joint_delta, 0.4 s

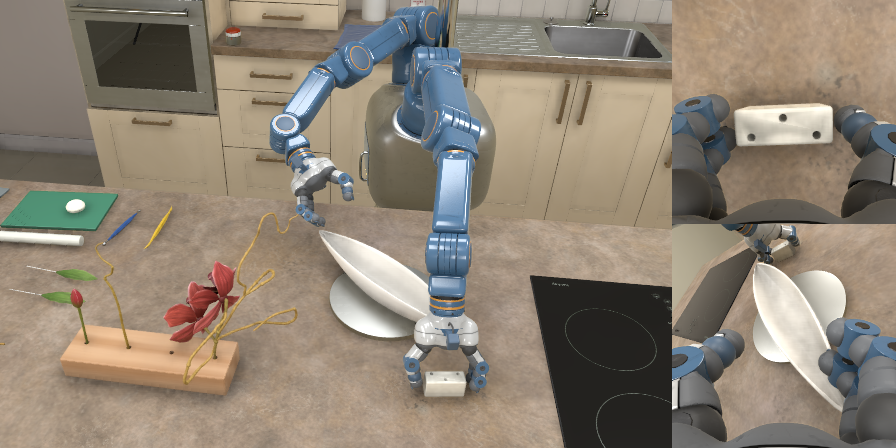R joints -46 103 25 24 35 54 34, 292 521 144, -47 80 -37, 78 18 -60, 60, tips 0 -42 116, 15 41 117, -15 40 117. L joints 89 65 21 27 -30 45 105, 99 901 35, 0 44 -90, 100 -1 0, 78, tips 0 50 116, 15 -50 117, -15 -50 118. Torso joints 285. Camera 312 1634 871, -2 -82 -57, -100 2 1

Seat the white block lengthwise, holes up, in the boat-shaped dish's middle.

R500500500500500500500501t500500500i500500500m500500500 L500500500500500500500486t500492500i500508500m500505500
